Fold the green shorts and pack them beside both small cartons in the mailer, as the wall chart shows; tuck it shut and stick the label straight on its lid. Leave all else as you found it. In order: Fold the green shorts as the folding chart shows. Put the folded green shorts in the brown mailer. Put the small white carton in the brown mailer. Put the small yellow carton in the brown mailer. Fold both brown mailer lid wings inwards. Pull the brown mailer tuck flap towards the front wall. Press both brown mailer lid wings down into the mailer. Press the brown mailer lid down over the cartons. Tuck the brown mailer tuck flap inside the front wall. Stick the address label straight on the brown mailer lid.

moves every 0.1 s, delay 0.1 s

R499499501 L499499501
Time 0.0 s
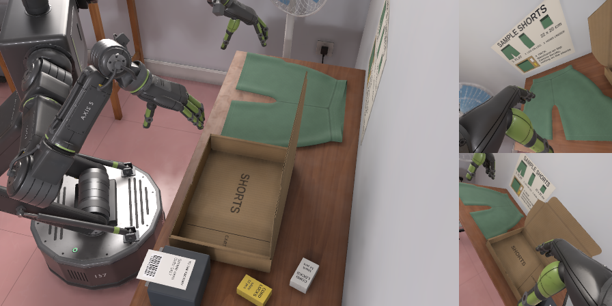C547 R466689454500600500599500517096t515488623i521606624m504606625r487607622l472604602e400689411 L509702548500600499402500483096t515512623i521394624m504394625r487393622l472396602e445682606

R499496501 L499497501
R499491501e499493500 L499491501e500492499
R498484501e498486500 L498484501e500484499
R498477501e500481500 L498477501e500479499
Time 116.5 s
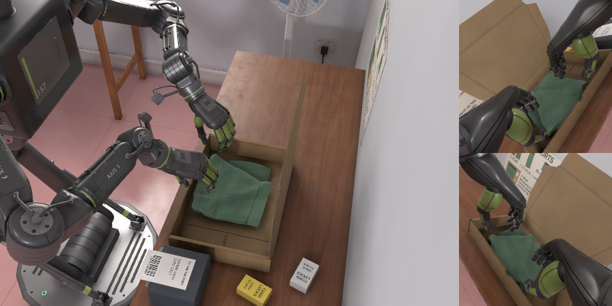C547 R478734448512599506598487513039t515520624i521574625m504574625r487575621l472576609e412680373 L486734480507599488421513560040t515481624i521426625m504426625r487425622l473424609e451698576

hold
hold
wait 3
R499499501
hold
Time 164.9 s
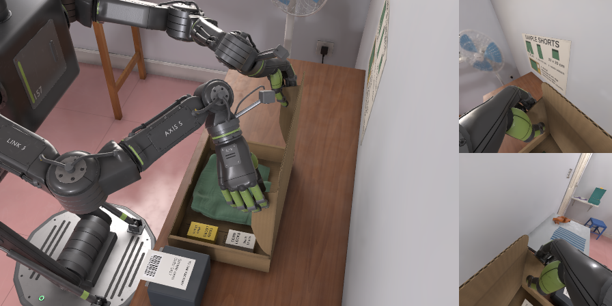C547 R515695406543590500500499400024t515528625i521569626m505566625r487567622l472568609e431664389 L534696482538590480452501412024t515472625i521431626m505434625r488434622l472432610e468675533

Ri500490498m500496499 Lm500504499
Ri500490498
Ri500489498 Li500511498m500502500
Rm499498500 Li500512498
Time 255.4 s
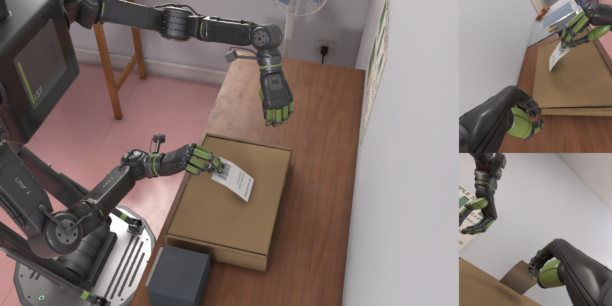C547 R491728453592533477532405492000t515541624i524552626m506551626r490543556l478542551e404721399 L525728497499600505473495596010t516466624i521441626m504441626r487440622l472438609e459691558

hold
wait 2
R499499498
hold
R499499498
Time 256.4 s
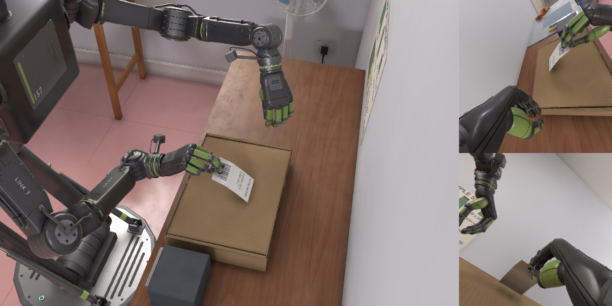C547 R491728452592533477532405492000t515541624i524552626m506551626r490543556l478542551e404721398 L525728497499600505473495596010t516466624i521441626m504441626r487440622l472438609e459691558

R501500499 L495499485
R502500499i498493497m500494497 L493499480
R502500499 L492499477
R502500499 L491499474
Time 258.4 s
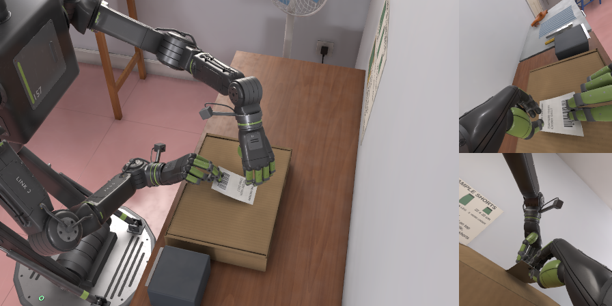C547 R490737452592533477532405492000t515541624i523551625m506552626r490543556l478542551e403722401 L510735450499600505473495596010t516466624i521441626m504441626r487440622l472438609e461695531

R498502501 L497503496
L498501498
hold
hold
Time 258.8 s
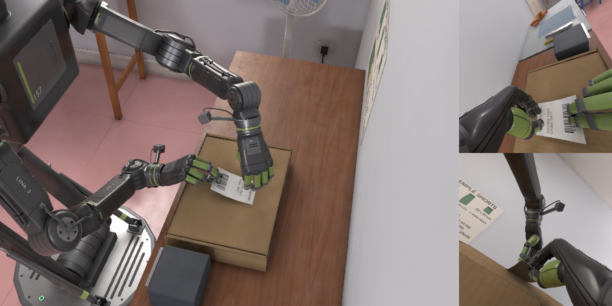C547 R490738453592533477532405492000t515541624i523551625m506551626r490543556l478542551e403723401 L509737448499600505473495596010t516466624i521441626m504441626r487440622l472438609e460696529

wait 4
R499498501
hold
hold
hold
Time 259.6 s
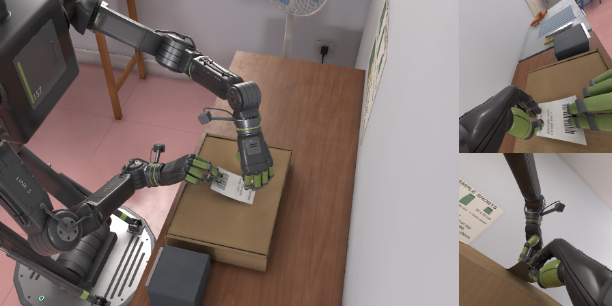C547 R490738453592533477532405492000t515541624i523551625m506551626r490543556l478542551e403723402 L509737448499600505473495596010t516466624i521441626m504441626r487440622l472438609e460696529

R500499500500501500500 L500502500
R500499501 L500505499
R500500501500501500500 L499507499
L499507500
L499507500
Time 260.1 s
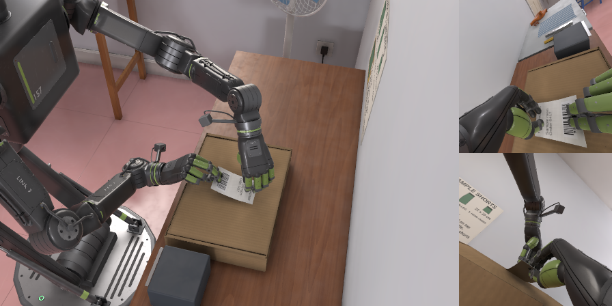C547 R490738453591533476532405491000t515541624i523551625m506552626r490543556l478542551e403723403 L510740448499600505473495596010t516466624i521441626m504441626r487440622l472438609e460697528

L499506500
L499504500
R500499501 L499503500
L499502500
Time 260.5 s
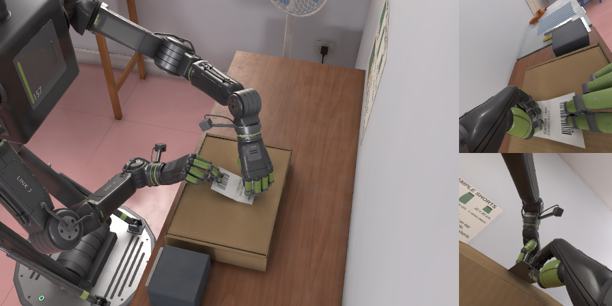C547 R490738453591533476532405491000t515541624i523551625m506552626r490543556l478542551e403723403 L510742448499600505473495596010t516466624i521441626m504441626r487440622l472438609e459698528

L499502501
hold
Li500499500
hold
Li501498500
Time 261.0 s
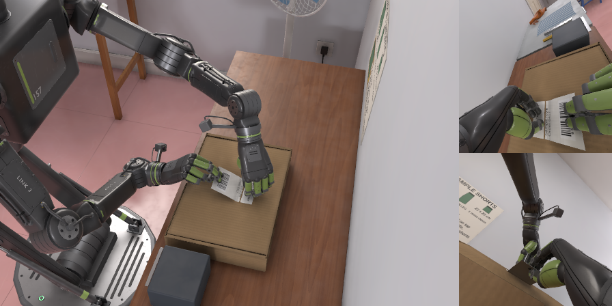C547 R491738453591533476532405491000t515541624i523551625m506552626r490543556l478542551e403723403 L510743448499600504473495596010t516466624i521441625m504441625r487440622l472438609e459698528

Rt501510497i499495498m500495498 Lm500499500
Rt500503499i500498499m500498499
R499499500t500499500i500501500m500501500
Rt500497500i500503500m500503500
Rt500495500i500505500m500505500
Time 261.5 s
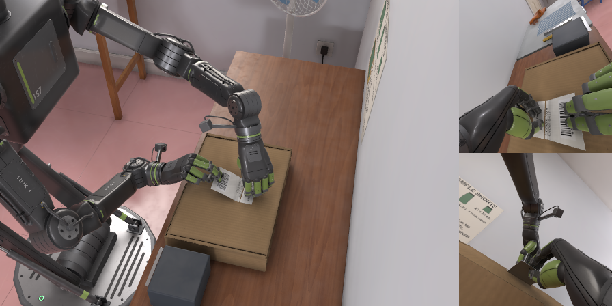C547 R490738453591533476532405491000t515539624i524553625m507553626r490543556l478542551e403723403 L510743448499600504473495596010t516466624i522441625m504441625r487440622l472438609e459698528

Rt500491500i500508500m500509500r500498504l500498504 Li499498501
Rt500491500r500499504l500499503
Rt500493499m500504499r500498507l501498506
Rt500495499i500502500m500502499r500500504
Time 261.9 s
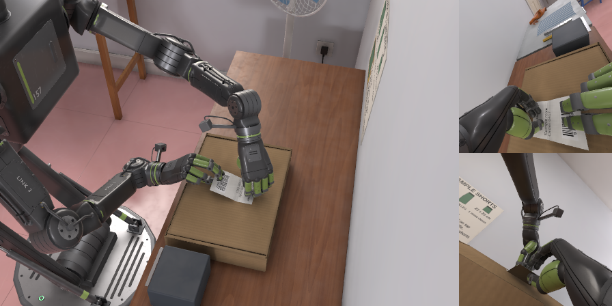C547 R490738453591533476532405491015t515531624i524560625m507561626r490542559l478540554e403723403 L510743448499600504473495596010t516466624i521441625m504440625r487440622l472438609e459698528

R498499500t500497500r500500503l500500503
R495499501t500497500i500502500r500500502l500500502
R491499502t500499500r500500502
R489498503t500499500i500503500m500502500
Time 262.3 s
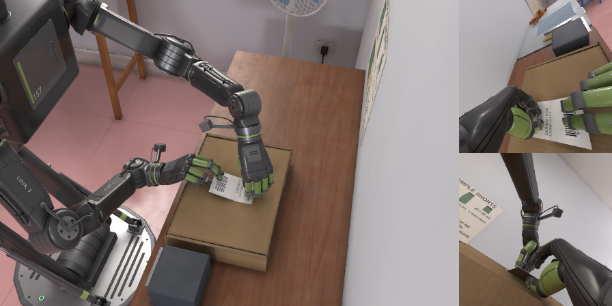C547 R489738453591533476531405491022t515525624i524562625m507562625r490541564l478539558e402723402 L510743448499600504473495596010t516466624i521441625m504440625r487440622l472438609e459698528

R486498504t500500501r500500501l501500501 Li501497501
R484499505t500499500i500503500m500504500r500499501
R482498505
R481495505t500498499i500504500m500504500
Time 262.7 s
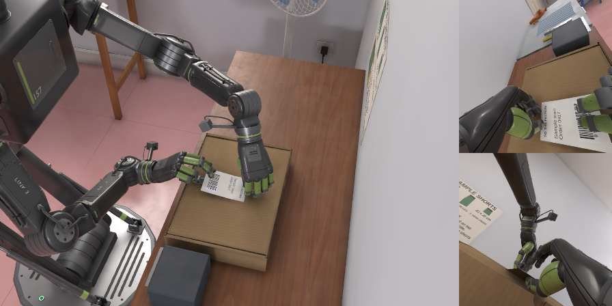C547 R482738455591533476532405492026t515525624i524565625m507566625r490540566l479539559e399725402 L510743448499600504473495596010t516466624i521440626m504440625r487440622l472438609e459698528

R480493503i500503500e495501496
R480491501t500496500i500504500m500504500e496500494 Li500498500
R483489498t500496500
R487489497
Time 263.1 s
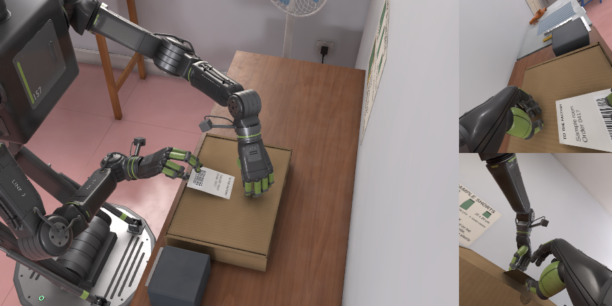C547 R474735456591533476532406491034t515521624i524570625m507570625r490540566l479539559e397725399 L510743448499600504473495596011t516466624i521440625m504440625r487440622l472438609e459698528

R493493498
R497497499
Rt501501501 Li499499501
Lm500501500
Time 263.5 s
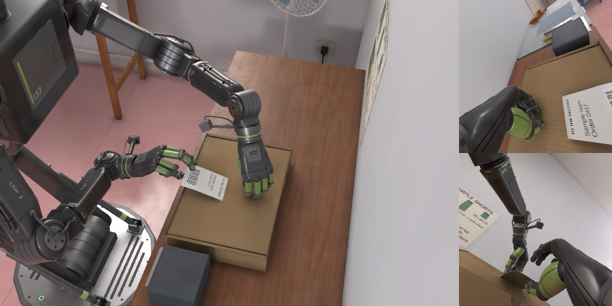C547 R472733455591533476532406491036t515519624i524570625m507571625r490540566l479539559e396725398 L510743448499600505473495596011t516466624i521440625m504440625r487440622l472438609e459698528

Rt501502501
hold
R500500501t500504499i500499500m499499500
R499501501t500508498i500497499m499497499r500500499l500500499 L500499502i500498500m500499500
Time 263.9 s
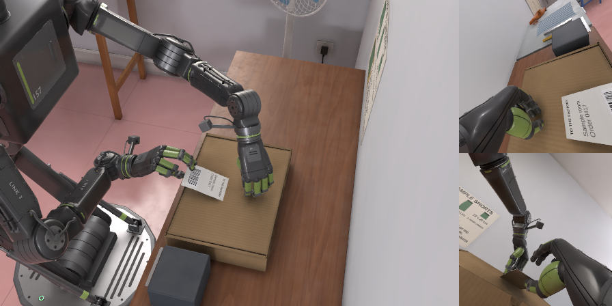C547 R472733455591533476532406491033t516522625i524570625m507571625r490540566l479539559e396725398 L510743448499600504473495596010t516466624i520441626m504441625r487440622l472438609e459698528

R498502501t500511498i499495499m500496499r500500497l500500497 L500497502
R498502501t500510498i499495499m500496499l501500497 L500495502
R498503501t500504499i500498500m500498500r500500497 L500493501i501500500
R498503501t500503499i500499500m500498500r500500497l501501498 L500492501i500501500
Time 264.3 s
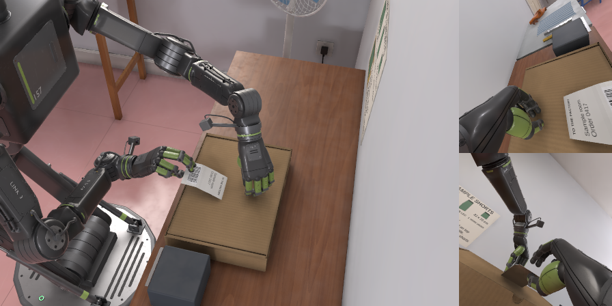C547 R472734455591533476532405491017t516533622i523565624m506566624r490540563l479539557e395725398 L510742449499600505473495596011t516466624i521439626m504440625r487440622l472438609e460698528

R498503500t500499500i500501500m500501500l500500498 L499492501
R498502500t500501500i500499500m500499500r500500497l500500498 L499492501i500501500
R498502500t500499500i500501500m500501500r500501497l500500498 L500492501
R498502501t500501500i500499500m500499500l500501498 L500492502
